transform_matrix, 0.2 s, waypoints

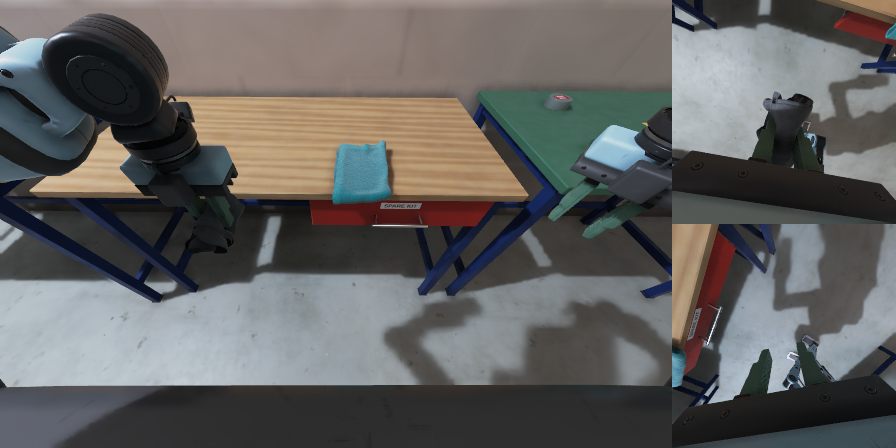R 418 -361 994, 0 1 -100, -74 -67 -1, 35. L 440 194 974, 1 0 -100, -1 -100 0, 23. Base. Head 0 52. Camera 206 0 1255, 62 0 -78, 0 -100 0
right matrix: 0.672 -0.741 0.004 0.418 -0.741 -0.672 0.007 -0.361 -0.002 -0.007 -1.000 0.994; gripper: 0.035
left matrix: 1.000 -0.014 0.010 0.440 -0.014 -1.000 -0.005 0.194 0.010 0.005 -1.000 0.974; gripper: 0.023
base: 0.000 0.000 0.000
head: -0.001 0.901

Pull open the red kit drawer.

right matrix: 0.672 -0.741 0.004 0.418 -0.741 -0.672 0.006 -0.361 -0.002 -0.007 -1.000 0.994
left matrix: 1.000 -0.012 0.010 0.440 -0.012 -1.000 -0.005 0.194 0.010 0.005 -1.000 0.974; gripper: 0.013
base: -0.010 -0.011 0.000
